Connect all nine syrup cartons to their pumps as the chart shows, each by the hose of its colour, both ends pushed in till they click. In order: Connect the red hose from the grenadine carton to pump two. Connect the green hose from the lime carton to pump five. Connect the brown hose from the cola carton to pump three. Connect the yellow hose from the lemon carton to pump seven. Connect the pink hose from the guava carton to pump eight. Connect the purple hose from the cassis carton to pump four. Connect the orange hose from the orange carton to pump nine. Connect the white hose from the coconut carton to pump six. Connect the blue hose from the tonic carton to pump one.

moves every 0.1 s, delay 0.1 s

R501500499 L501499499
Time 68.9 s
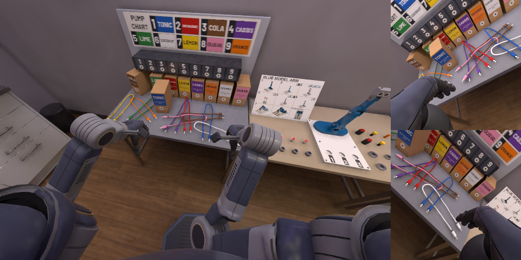C552 R536623322500600500504500600096t515488623i521606624m504606625r487607622l472604602e511625248 L444620326500600500495500400096t515512623i521394624m504394625r487393622l472396602e397617257 E503552

Lm500502500
Li498500500m500519499r500511501l500502501
Li496500500m500544485r500542494l502524507
Li495500500m501554462r502563467l506554496
Lm502539457r503549448l507560468
Li498500500m502516470l505537455
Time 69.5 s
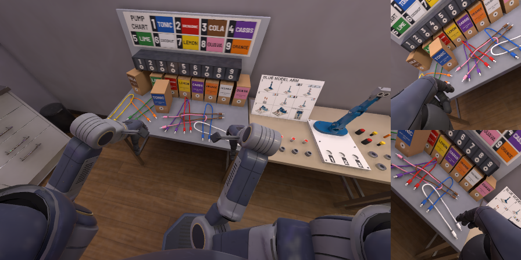C552 R536623322500600500505500600096t515488623i521606624m504606625r487607622l472604602e511625248 L444620326500600500496500400073t515512623i516396624m505452590r489458589l477452596e397616257 E503552

Lm501504488l501510466
Lm500501494
Lm500500496r500500498l500498495
Rm500498500 Lm500500497r500499496l501499497
Ri498500500m500481499r500489501l500498501
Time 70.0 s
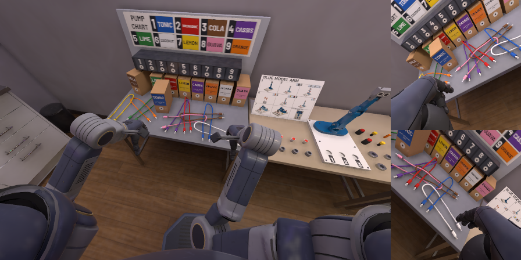C552 R536623322500600500505500600096t515488623i521606624m504606625r487607622l472604602e511625248 L444620326500600500495500400072t515512623i515394624m506456575r490460569l478461561e397616257 E503552

Ri496500500m500456485r500458494l502476507 Lr500500498l500500499
Ri495500500m502446462r502437467l506446496 Lr500500499
Rm502461457r503451448l507440468
Ri498500500m502484470r502479458l505463455
Rl501490466
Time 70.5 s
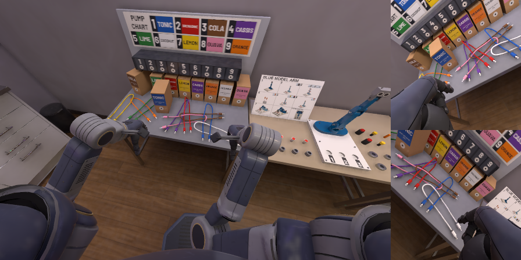C552 R536623322500600500505500600072t515488623i516604624m506545584r490540580l478541585e511625248 L444620326500600500495500400072t515512623i515394624m506456574r490460566l479461560e397616257 E503552

Rm500499494
Rm500500496r500500498l500502495
R501502499m500500497r500500498l500501497 L501502499
R501508499r500500498l501500498e500508500 L501508499e500508500
R501515498r500500498e499516501 L501515498e500516501
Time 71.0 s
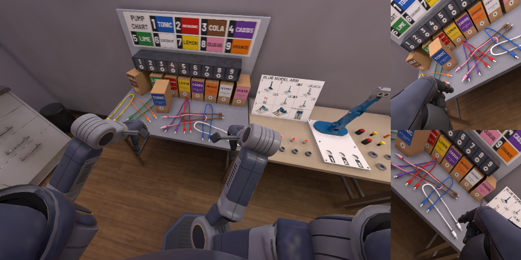C552 R536624322500600500505500600072t515488623i515606624m506544575r490540569l478539561e511625248 L444621326500600500495500400072t515512623i515394624m506456574r490460566l479461560e397616257 E503552

R501522498r500500498e501522499 L501521499e501522499
R501525499e504523496 L501524499e502524496
R501523499r500501499e502522498 L501522499e501522497
R501520499e500520500 L501520498e500521499
R501519499e500520501 L501520499e500520500
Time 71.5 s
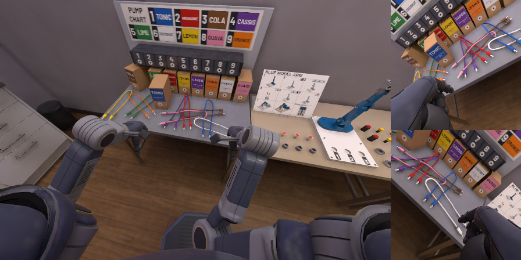C552 R536625322500600500505500600072t515488623i515606624m506544574r490540567l479539560e512626247 L444622326500600500496500400072t515512623i515394624m506456574r490460566l479461560e398618256 E503552

R501519499e500520501 L501520499e500520500
R501519499e499520501 L501519499e500520501
R501519499e498519501 L501518499e499519502
R501515499e496517505 L501514499e497517505
R500507499e495510506 L501507499e497510506
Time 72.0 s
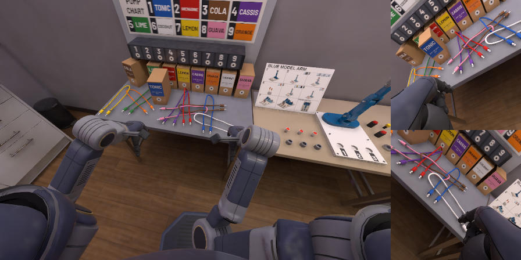C552 R536624322500600500505500600072t515488623i515606624m506544574r490540567l479539560e511625248 L444621326500600500495500400072t515512623i515394624m506456574r490460566l479461560e397617257 E503552

hold
hold
hold
hold
hold
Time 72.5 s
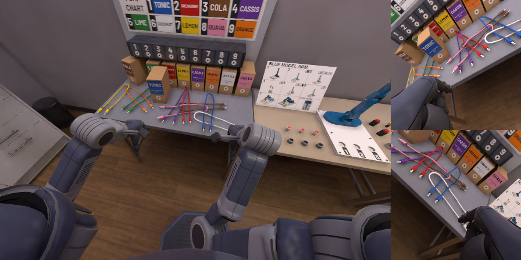C552 R536623322500600500505500600072t515488623i515606624m506544574r490540567l479539560e511625249 L444620326500600500495500400072t515512623i515394624m506456574r490460566l479461560e397616257 E503552

hold
R500499501501500501500
R499497503502499502500
R498494505503499502500e502500507
R497492508503499503500e504501509
R496490510504498504500e504500511
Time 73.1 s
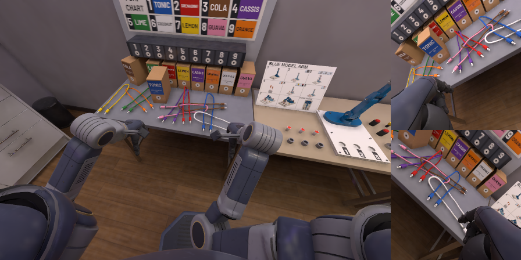C552 R535621324498600503503497600072t515488623i515606624m506544574r490540567l479539560e511624250 L444620326500600500496500400072t515512623i515394624m506456574r490460566l479461560e397616257 E503552

R494488512506497505500e503500512
R493485513506497506500e504500514
R493483514507497506500e506499516
R493481515508496506500e508500517
R493478516508496507500e510500519
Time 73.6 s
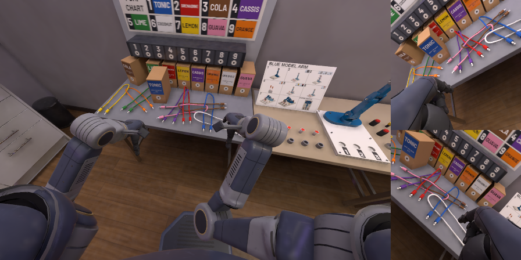C552 R530613333488598513499487599072t515488623i515606624m506544574r490540567l479539560e513624257 L444620326500600500495500400072t515512623i515394624m506456574r490460566l479461560e397616257 E503552

R493476516509495507500e512499520
R494475516509494507500e514500520
R494474515509494506500e516499522
R494473513509493506500e518499522
R495473511509492505500e521499521
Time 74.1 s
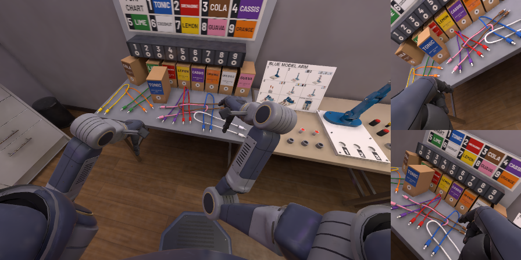C552 R525598343473592527490469594072t515488623i515606624m506544574r490540567l479539560e522624271 L444620326500600500495500400072t515512623i515394624m506456574r490460566l479461560e397616257 E503552

R496474509508492504500e524499521
R497477507507491504500e527499520
R498479505506490504500e530499518
R498481502505490502500e532499517
R499485499503490501500e534499514
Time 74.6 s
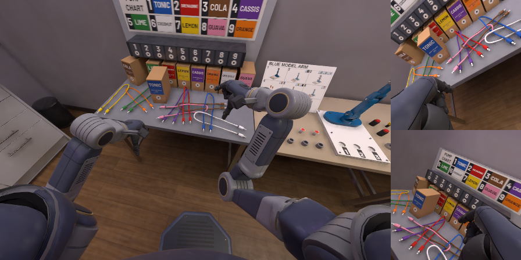C552 R522585347463587532476457587072t515488623i515606624m506544574r490540567l479539560e537623282 L444620326500600500495500400072t515512623i515394624m506456574r490460566l479461560e397617257 E503552

R501490497502490501500e536498512
R503493495501489500500e538498509
R504496494499489498500e540497507
R505500492499489497500e541495504
R507503491498489496500e541495502
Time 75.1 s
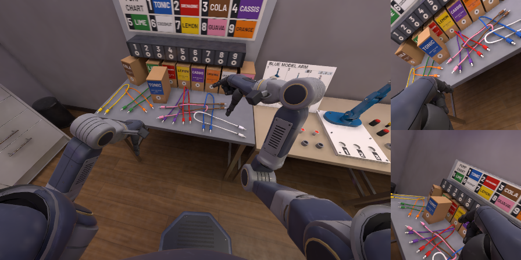C552 R523582345459588526459458581072t515488623i515606624m506544574r490540567l479539560e553622287 L444621326500600500495500400072t515512623i515394624m506456574r490460566l479461560e397617257 E503552

R510506490498488494500e542493500
R512509489497488494500e543492496
R514512487496489494500e542492492
R516514486495490494500e541490489
R518516485493490495500e540490486
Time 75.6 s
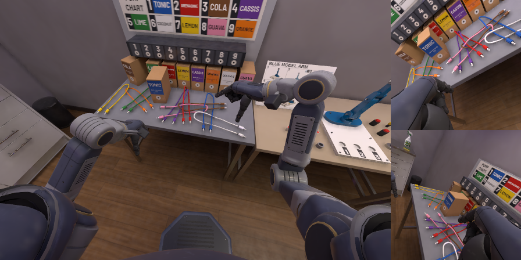C552 R530589338466594511437469571072t515488623i515606624m506544574r490540567l479539560e581617284 L444620326500600500495500400072t515512623i515394624m506456574r490460566l479461560e397616257 E503552

R520517484491491496500e538489484
R521518483490492497500e536489481
R521519481490494498500e534490477
R522518480489495499500e531490476
R521517479489496500500e527490476
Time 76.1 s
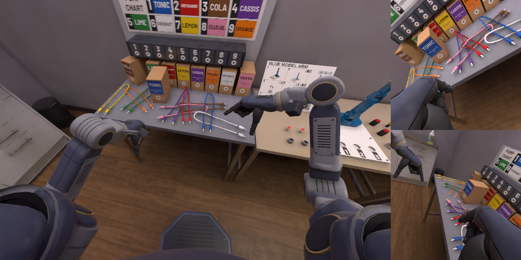C552 R540598329471595491427484567072t515488623i515606624m506544574r490540567l479539560e597613275 L444620326500600500495500400072t515512623i515394624m506456574r490460566l479461560e397616257 E503552

R520516479489497501500e524490475
R519514480489498503500e521490475
R519512480489499503500e518491475
R517511481489499503500e515492477
R515509482490500504500e513492478
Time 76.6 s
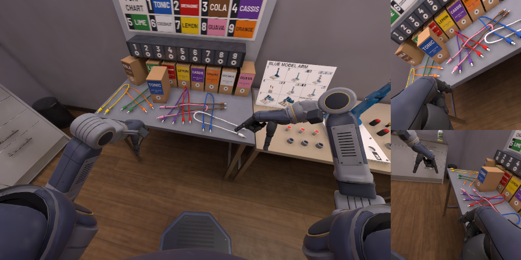C552 R551606318468590470425495565072t515488623i515606624m506544574r490540567l479539560e609608261 L444620326500600500495500400072t515512623i515394624m506456574r490460566l479461560e396617257 E503552

R513508483491501504500e511493479
R511506485493501504500e509493481
R510505487494501504500e507494484
R508504488494501503500e506495486
R506503490495501503500e504496490
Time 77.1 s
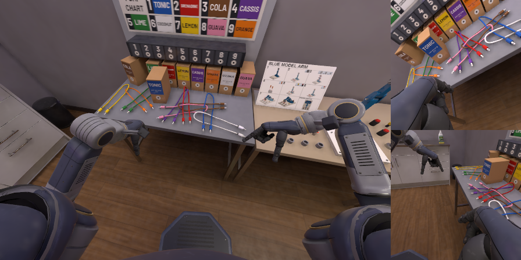C552 R557610309461582458426499567072t515488623i515606624m506544574r490540567l479539560e615604249 L444620326500600500495500400072t515512623i515394624m506456574r490460566l479461560e396616257 E503552

R504502493497501502500e502497492
R503501496498501501500e501498496
R501500497e501499499
Re501499500
hold
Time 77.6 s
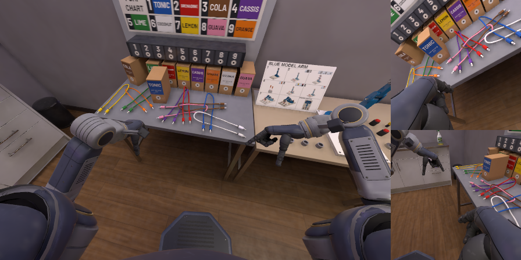C552 R559611307458579455427500568072t515488623i515606624m506544574r490540567l479539560e616603245 L444620326500600500495500400072t515512623i515394624m506456574r490460566l479461560e396616257 E503552

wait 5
R499499498
hold
hold
hold
L500498496498505497500t500493502i500507502
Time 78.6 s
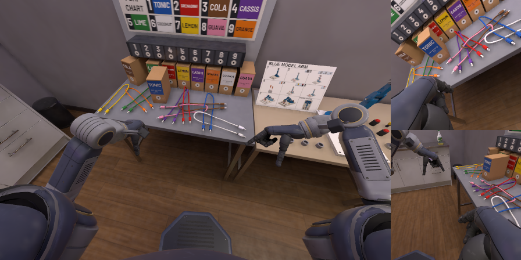C552 R559610306458579455427500568072t515488623i515606624m506544574r490540567l479539560e616603245 L444620326500600500495500400072t515512623i515394624m506456574r490460566l479461560e396617257 E503552

L501495493496511492500t500488502i500511502
L501492489493518487500t500489501i500512501
L502490486490525482500t500490500i500511500
L503488485489529479500t500492499i500510499
L504488484489530477500t500490500i500511500
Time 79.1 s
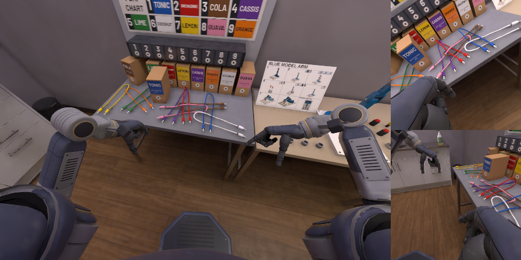C552 R559610306458579455427500568072t515488623i515606624m506544574r490540567l479539560e616603245 L445617321516598487469493405051t515499625i515409626m506456574r490460566l479461560e395616254 E503552

L505488484489530478500t500489500i500512500e494492509
L504489486489529480500t500489500i500505500e485482509
L503492489491522484500t500492500i500505500e484480507
L502495492494513489500t500492499i500511499m500500499r500500499l500500499e492489506
L502497495497506494500t500501500i500502500m500500499r499500500l501500500
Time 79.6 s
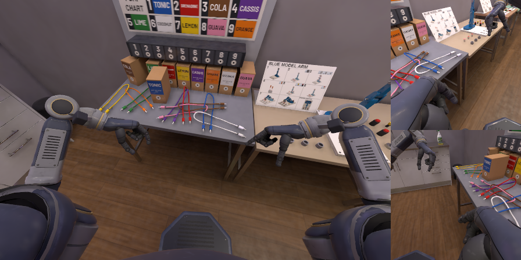C552 R559610306458579455427500568072t515488623i515606624m506544574r490540567l479539560e616603245 L448611313536582455424498435029t515484625i515423625m506456574r490460566l479461560e391610257 E503552

L501498498499502498500t501491499i501509499r500500499l500500499
Lt500501500i500496500m500500501r500500501l500500501
Li499496500
hold
hold
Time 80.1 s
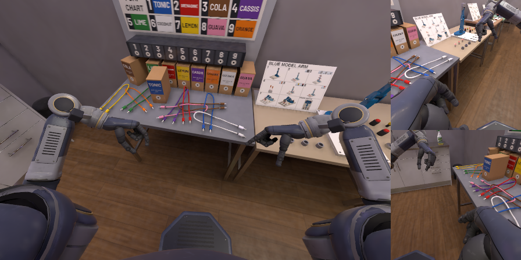C552 R559610306458579455427500568072t515488623i515606624m506544574r490540567l479539560e616603245 L449610312537579451420500439023t515480624i516427625m506456574r490460566l478461560e390609258 E503552

L500500498r500500499l500500499
L500500497
hold
hold
hold
B502501500
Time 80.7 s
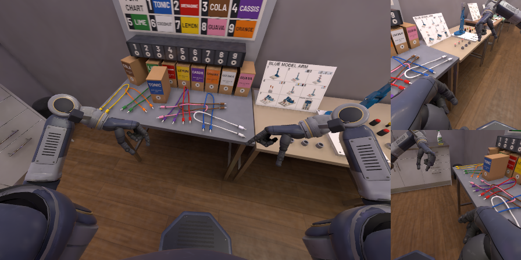C552 R559610306458579455427500568072t515488623i515606624m506544574r490540567l479539560e616603245 L449610311537579451420500439026t515481624i515425625m506456575r490460566l478461559e390610258 E503552

B508502498
B516504496
B525507494
B533509492
B540510491
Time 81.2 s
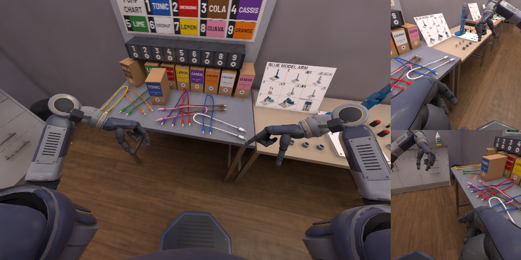C552 R559610307458579455427500568072t515488623i515606624m506544574r490540567l479539560e616603248 L449610312537579451421500439026t515481624i515425625m506456575r490460566l478461559e390610262 E503552

B546512489
B551513488
B554514487
B557515487
B559516486
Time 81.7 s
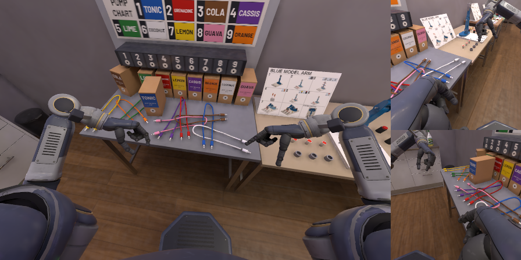C552 R559610307458579455427500568072t515488623i515606624m506544574r490540567l479539560e616603245 L449610312537579451421500439026t515481624i515425625m506456575r490460566l478461559e390610258 E503552

B560515486
B559515486
B556514487
B552514487
B547512488
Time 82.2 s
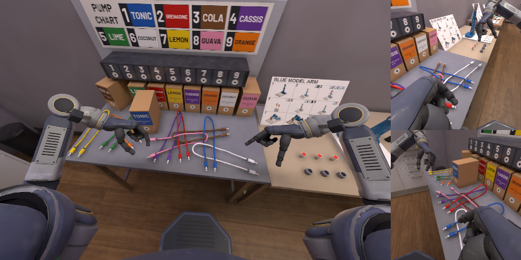C552 R559610306458579455427500568072t515488623i515606624m506544574r490540567l479539560e617603244 L449610311537579451420500439026t515481624i515425625m506456575r490460566l478461559e391610257 E503552

B542511490
B535509492
B528508494
B520506495
B511503497
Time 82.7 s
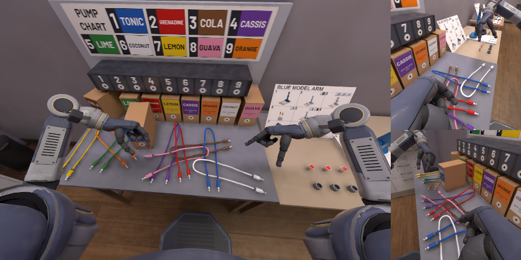C552 R559610306458579455427500568072t515488623i515606624m506544574r490540567l479539560e617603244 L449610311537579451420500439026t515481624i515425625m506456575r490460566l478461559e390610257 E503552

hold
hold
hold
hold
hold
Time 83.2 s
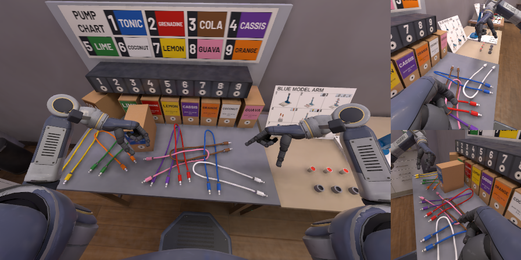C552 R559610306458579455427500568072t515488623i515606624m506544574r490540567l479539560e616603246 L449610311537579451420500439026t515481624i515425625m506456575r490460566l478461559e390610259 E503552

hold
hold
hold
hold
hold
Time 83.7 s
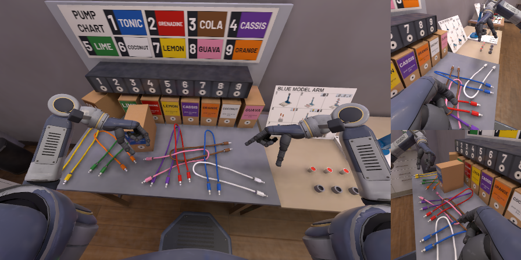C552 R559610306458579455427500568072t515488623i515606624m506544574r490540567l479539560e616603245 L449610311537579451420500439026t515481624i515425625m506456575r490460566l478461559e390610258 E503552

E498502
E492509
E487514
E488513
hold
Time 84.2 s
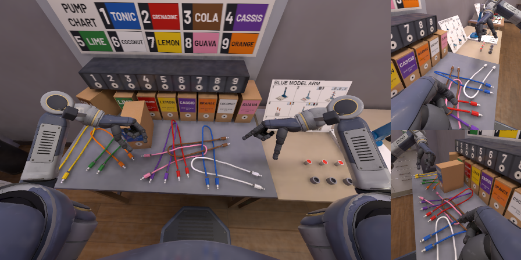C554 R556609309460579453425500566072t515488623i515606624m506544574r490540567l479539560e616602249 L446609310539579452423500437026t515481624i515425625m506456575r490460566l478461559e389609255 E501554

hold
hold
hold
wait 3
B500506500
B500519499
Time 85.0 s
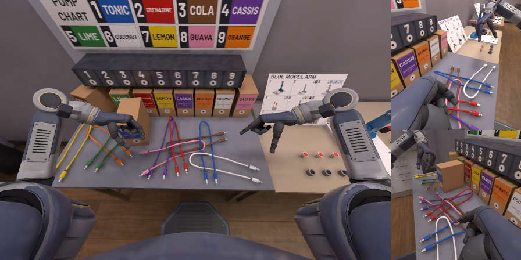C555 R555609310461579453423500564072t515488623i515606624m506544574r490540567l479539560e615602252 L444609309540579453424500435026t515481624i515425625m506456575r490460566l478461559e389608253 E500555

B500533498
B500544498
B500553498
B500558497
B501559496
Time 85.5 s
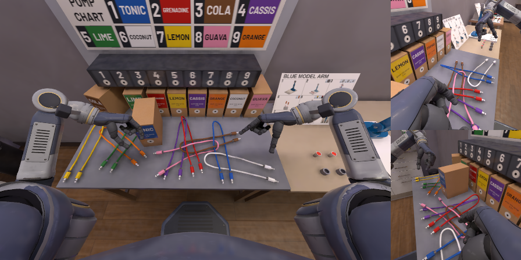C555 R554609310461579453423500564072t515488623i515606624m506544574r490540567l479539560e619602252 L444609309540579453424500435026t515481624i515425625m506456575r490460566l478461559e392609252 E500555

B501556497
B500550497
B500541498
B500529499
B500514500
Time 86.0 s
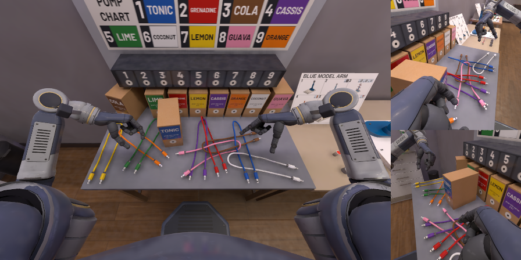C555 R555609310461579453423501564072t515488623i515606624m506544574r490540567l479539560e619602252 L445609309540579453424500435026t515481624i515425625m506456575r490460566l478461559e392608253 E500555

hold
hold
hold
hold
hold
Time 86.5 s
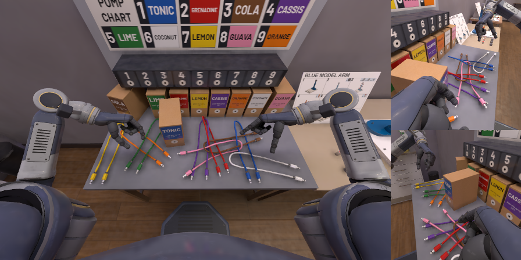C555 R555609310460579453423500564072t515488623i515606624m506544574r490540567l479539560e615602252 L444609309540579453424500435026t515481624i515425625m506456575r490460566l478461559e388609253 E500555

hold
hold
hold
R496502503500501500500
R488504508500503500500
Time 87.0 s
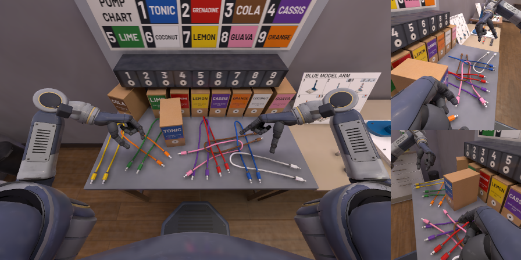C555 R555609310461579453424500564072t515488623i515606624m506544574r490540567l479539560e615602252 L444609309540579453424500435026t515481624i515425625m506456575r490460566l478461559e389609253 E500555

R478507515500506501500
R470510520500508501500
R465512524499510500500
R464512525499510501500e492505519
R464513526500510501500e491504519
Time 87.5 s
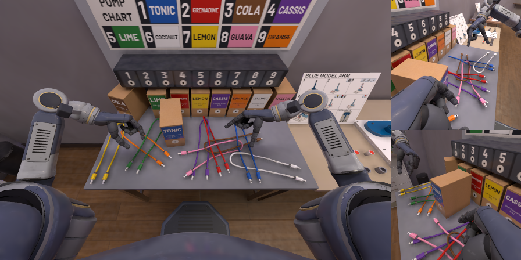C555 R540614321454578457433501574072t515488623i515606624m506544574r490540567l479539560e612605258 L444609309540579453424500435026t515481624i515425625m506456575r490460566l478461559e389608253 E500555

R464513526500511501500e489505519
R463513526500511501500
R463513526500511501500
R464513526501511501500
R464513526501511501500
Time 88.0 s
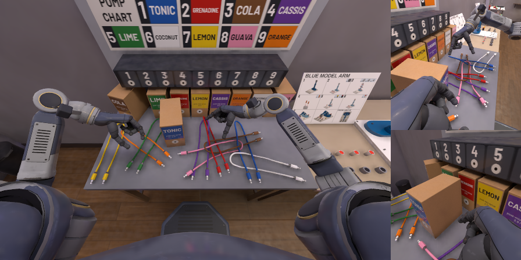C555 R519622336445576466448501585072t515488623i515606624m506544574r490540567l479539560e606608270 L444609309540579453424500435026t515481624i515425625m506456575r490460566l478461559e389609253 E500555

R463513526500511501500e484501524
R464514525500511501500
R467518523500511501500
R471523520500511501500
R477531514501511501500
